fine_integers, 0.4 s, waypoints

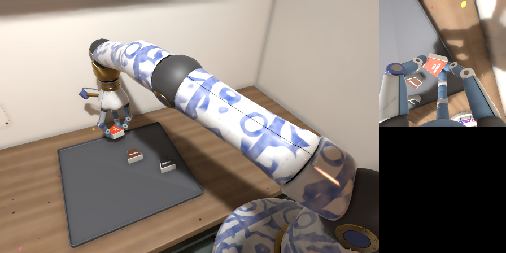R 670 220 859, 0 -1 -100, 47 -88 1, 28, tips 0 -44 148, 9 5 149, -9 5 148. Base. Camera -7 309 1385, 69 -36 -63, -45 -89 3
66963,21950,85895,30375,7671,42,2752,0,-4445,14825,940,477,14876,-913,474,14839,0,0,0

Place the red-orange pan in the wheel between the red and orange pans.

67449,6486,87196,28148,13652,-81,1263,0,-3326,14685,463,-346,14514,-461,-275,14484,1,5,0
